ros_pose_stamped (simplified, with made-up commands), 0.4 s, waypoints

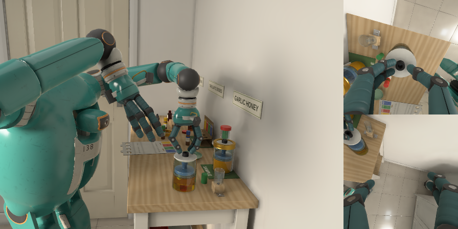R 421 -241 269, 49 2 -87, 54 -79 29, 114, tips 0 -66 146, 12 65 147, -12 65 147. L 485 2 147, 2 2 -100, -85 -53 -3, 23, tips 0 22 145, 12 -18 146, -12 -20 146. Base. Camera 608 -835 466, -20 95 -23, 98 22 4
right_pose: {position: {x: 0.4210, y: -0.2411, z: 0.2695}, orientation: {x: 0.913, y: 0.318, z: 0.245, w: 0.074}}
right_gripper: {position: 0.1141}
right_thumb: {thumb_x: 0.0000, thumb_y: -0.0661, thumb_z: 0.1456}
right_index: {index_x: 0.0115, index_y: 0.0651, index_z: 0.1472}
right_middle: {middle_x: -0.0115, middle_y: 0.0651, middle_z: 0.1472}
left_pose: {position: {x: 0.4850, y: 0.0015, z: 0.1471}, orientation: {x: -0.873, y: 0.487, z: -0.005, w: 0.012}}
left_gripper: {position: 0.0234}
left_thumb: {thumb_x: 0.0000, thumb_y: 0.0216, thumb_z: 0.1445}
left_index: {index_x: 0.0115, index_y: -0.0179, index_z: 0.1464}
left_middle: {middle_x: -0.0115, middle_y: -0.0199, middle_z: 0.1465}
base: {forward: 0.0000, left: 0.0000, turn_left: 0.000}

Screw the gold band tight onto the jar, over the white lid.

right_pose: {position: {x: 0.4801, y: -0.1970, z: 0.2128}, orientation: {x: 0.880, y: 0.357, z: 0.313, w: -0.004}}
right_gripper: {position: 0.0980}
right_thumb: {thumb_x: 0.0000, thumb_y: -0.0599, thumb_z: 0.1471}
right_index: {index_x: 0.0115, index_y: 0.0563, index_z: 0.1476}
right_middle: {middle_x: -0.0115, middle_y: 0.0565, middle_z: 0.1475}
left_pose: {position: {x: 0.5109, y: 0.0610, z: 0.2027}, orientation: {x: -0.911, y: 0.366, z: -0.187, w: 0.016}}
left_gripper: {position: 0.0862}
left_thumb: {thumb_x: 0.0000, thumb_y: 0.0550, thumb_z: 0.1455}
left_index: {index_x: 0.0115, index_y: -0.0538, index_z: 0.1465}
left_middle: {middle_x: -0.0115, middle_y: -0.0539, middle_z: 0.1467}
